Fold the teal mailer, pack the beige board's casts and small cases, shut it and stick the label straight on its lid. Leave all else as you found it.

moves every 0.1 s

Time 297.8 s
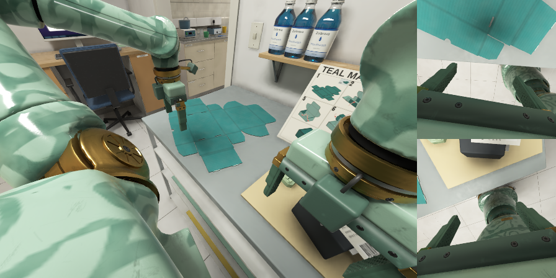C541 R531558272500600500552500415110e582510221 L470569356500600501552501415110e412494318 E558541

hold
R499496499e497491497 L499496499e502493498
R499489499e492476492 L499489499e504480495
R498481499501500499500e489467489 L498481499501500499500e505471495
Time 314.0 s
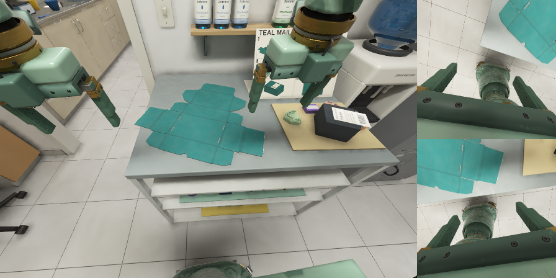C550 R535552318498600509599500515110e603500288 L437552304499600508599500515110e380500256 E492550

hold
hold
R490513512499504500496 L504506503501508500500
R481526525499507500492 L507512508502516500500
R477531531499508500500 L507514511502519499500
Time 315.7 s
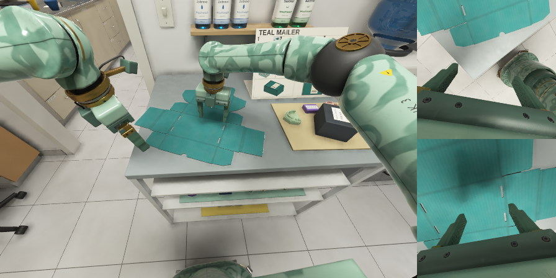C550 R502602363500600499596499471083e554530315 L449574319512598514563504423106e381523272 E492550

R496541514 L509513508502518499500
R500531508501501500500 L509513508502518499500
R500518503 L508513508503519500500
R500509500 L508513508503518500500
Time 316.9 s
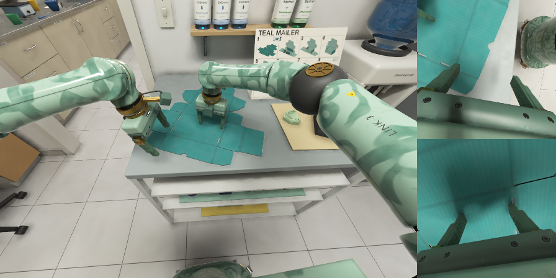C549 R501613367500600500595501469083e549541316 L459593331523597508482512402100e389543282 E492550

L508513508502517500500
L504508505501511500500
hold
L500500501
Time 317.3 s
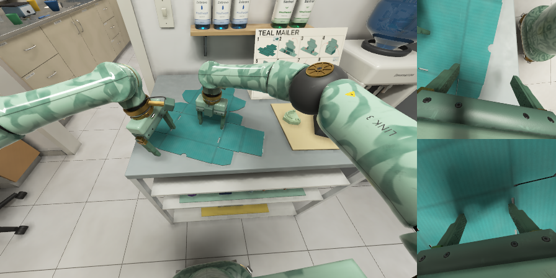C549 R501613367500600500595501469083e549541316 L461596332524597506469514406100e392547284 E492550

hold
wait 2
L499500502
hold
L499501502
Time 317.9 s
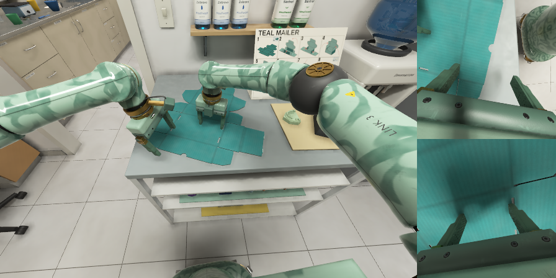C549 R501613367500600500595501469083e548541316 L461596333524597506469514406100e392547284 E492550

hold
hold
L500500501
R500507498 L501501498501500499500
R501507496 L502503494502500499500
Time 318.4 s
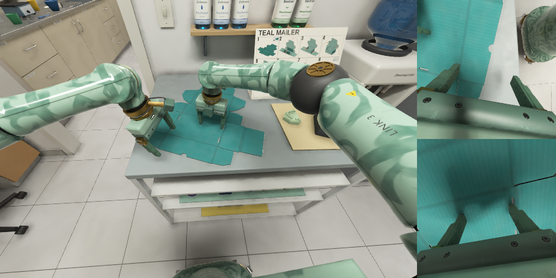C550 R501613367500600501595501469083e549540316 L461596332524597507470515406100e392547283 E492550

R502506493 L503505491503500499500
R503506487 L505505489504500499500
R504506482e512493501 L504504489504500499500
R505506478e515491501 L504504489503500499500
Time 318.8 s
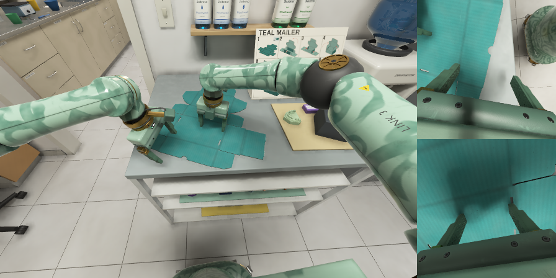C550 R502613362500600501595501469083e553537316 L463599327526596513470521407100e389549281 E492550

R506506475e516492501 L504505489503500499500
R507506473 L504505490503500499500
R508506470 L504504489503500499500
R508506468 L504504489503500498500
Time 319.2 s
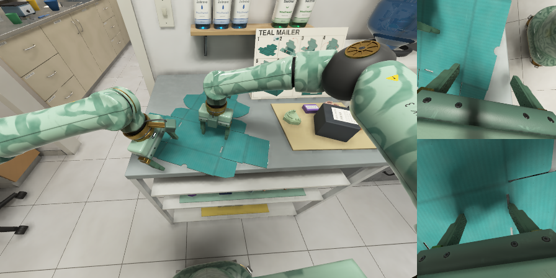C550 R505613351500600501595501469083e561532316 L465601322527595518470526408100e387551279 E492550

R508506466 L504505489503500498500
R508506466 L504505489503500499500
R508506467 L504504489503500499500
R508506469 L504504490504500499500
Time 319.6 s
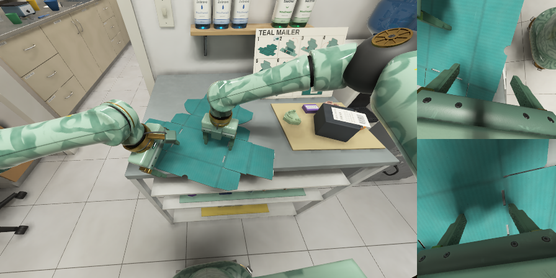C550 R507613338500600501595501469083e568528315 L466603318529593523471531410100e385554276 E492550

R507506470 L504505489504500499500
R507506473 L504505489503500499500
R506506476 L504504489503500499500
R505506480 L504504489503500499500
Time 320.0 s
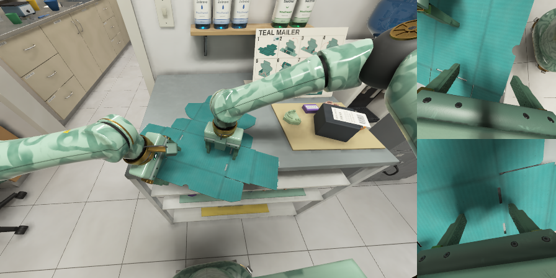C550 R509613328500600501595501469083e571525314 L468605313531591528471536411100e383557274 E492550

R504506484 L504505489503500499500
R503506489 L504505490503500499500
R502506492 L503503492503500499500
hold
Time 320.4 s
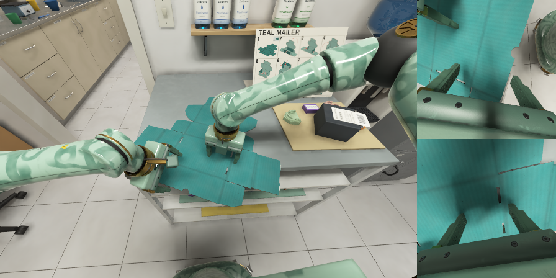C550 R510613325500600501595501469083e572524313 L469607309532589532472541413100e383559272 E492550

hold
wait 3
L501500499
hold
hold
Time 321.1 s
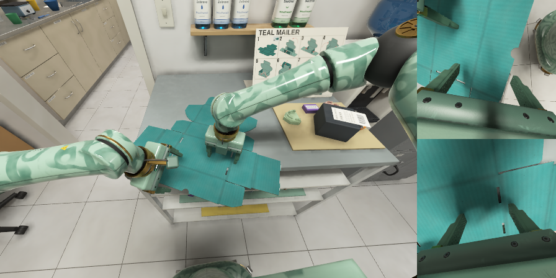C550 R510613325500600501595501469083e572525313 L470607309532589532472541413100e383560272 E492550

L500499499
hold
hold
R502507497 L498510501501500500500
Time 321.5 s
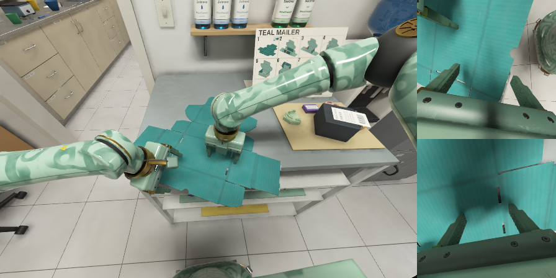C550 R510613325500600501595501469083e572525313 L470607309532589532472541413100e383559272 E492550

R502509497 L497520503502501499500
L498520507502502499500
L500514511502501499489
L501498506500500500500
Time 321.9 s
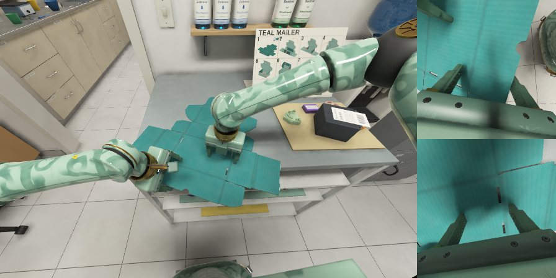C550 R510613325500600501595501469083e573525314 L469615312533588533471543415089e382565270 E492550

L500482500498500501479
L500475499495500502500
L501475504492500503482
L502478507489500504500
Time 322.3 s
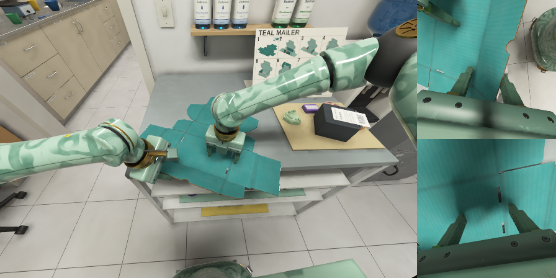C550 R510613325500600501595501469083e573525314 L469605312530592525469534411052e383557274 E492550

L503482510486500505486
L504485513485500505500
L505490515484500506482
L505498516485500506500
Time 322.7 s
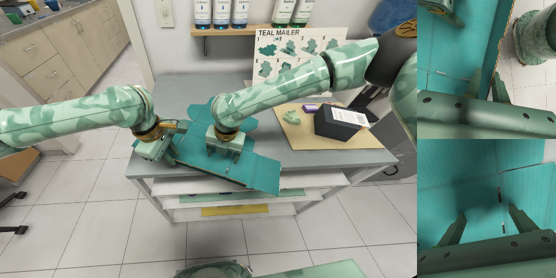C550 R510613325500600501595501469083e573525314 L471600317523597502467510406021e392549284 E492550

L506505515487500505492
L503509508
L500509501498500501500
L499506499
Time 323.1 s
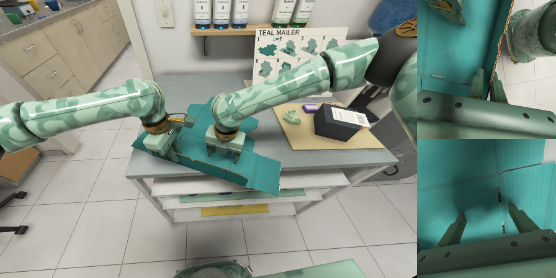C550 R510613325500600501595501468083e573525314 L471603320519598493467500406014e398548288 E492550

L500502500500499500500
hold
hold
R501494497 L500500501500501500487
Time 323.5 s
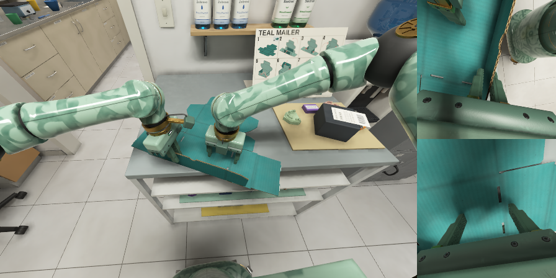C550 R510613325500600500595500469083e573525314 L471603320520598493467500405013e398548288 E492550

R502481497499499500488 L500501501500502500500
R502476501501496502500 L500500500500502500500
R504481503502493503483
R505485505502493503500 L502500499500499500500
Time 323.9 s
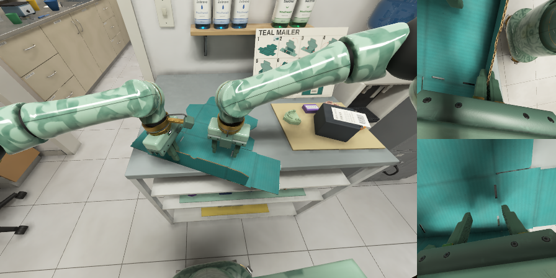C550 R512605325497600502597504475058e577520311 L471603320520598493466501406003e398549288 E492550

R505487505502492503489 L504500499499497500500
R504486505502492503500 L507500498499494500500
R505486505502493503488 L510500497499491500500
R505486504502493504500 L512500497499489500500
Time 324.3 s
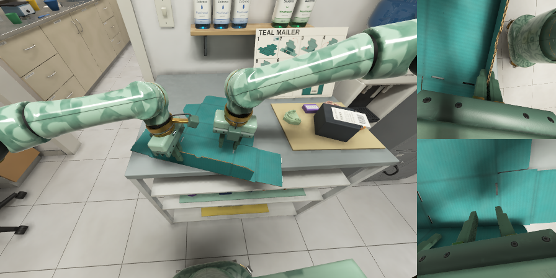C550 R514598328491600505599509487035e583519309 L475603319520598496476500403003e400548288 E492550

R504486504502492504488 L513500498499488500500
R504486504502492503500 L514501498499487500500
R505486505503493503488 L514501497499487500500
R505486505503493503500 L513500497499489500500
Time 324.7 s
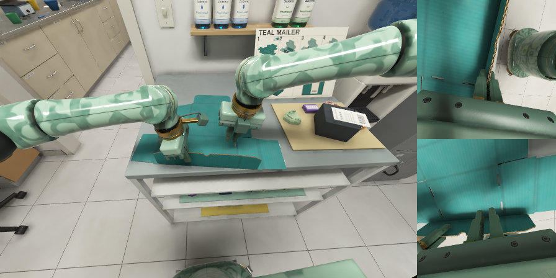C550 R516592330485599507599515499011e589518306 L481604319521598499496500400003e403547290 E492550

R506487501502493504497 L510499498500491500500
R510493486503496506500 L507500498500493500500
R516499470504500507494 L505501498499496500500
R520502463504501508500 L503502498
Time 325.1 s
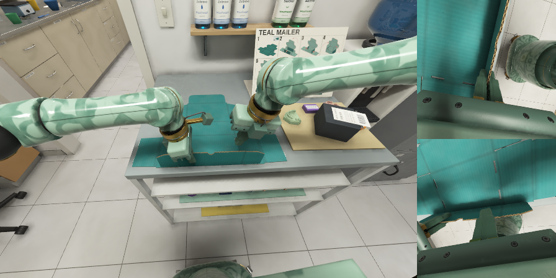C550 R521590322476596512597524505000e600520301 L484604318521598502505501400003e405546292 E492550

R523504465504501508500e540511471 L501504499
R528510475503501505500
R532517486501500503500
R527527498
